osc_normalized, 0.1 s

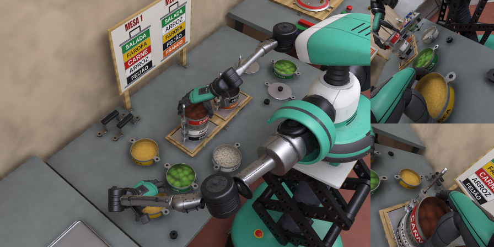R 458 186 132, 8 6 -99, 82 57 10, 96, tips 15 -11 122, 21 110 120, 4 108 125, -13 106 122, -28 104 102. L 368 540 22, 0 -9 -100, 2 100 -9, 96, tips 15 25 116, 21 -115 120, 4 -114 121, -13 -115 117, -28 -110 99. Base. Camera -116 944 1201, 41 -50 -76, -77 -64 0

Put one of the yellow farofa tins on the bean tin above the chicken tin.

[0.001, 0.001, -0.033, 0.000, 0.000, 0.000, -0.89, 0.000, 0.000, 0.000, 0.000, 0.000, 0.000, 0.000, 0.000, 0.000, 0.000, 0.000, 0.000, 0.000, 0.000, 0.000, 0.001, -0.002, 0.002, 0.000, 0.000, 0.000, -1.00, 0.000, -0.013, 0.009, 0.000, 0.000, 0.000, 0.000, 0.009, 0.008, 0.000, 0.013, 0.005, 0.000, 0.012, 0.008, 0.000, 0.000, 0.000]
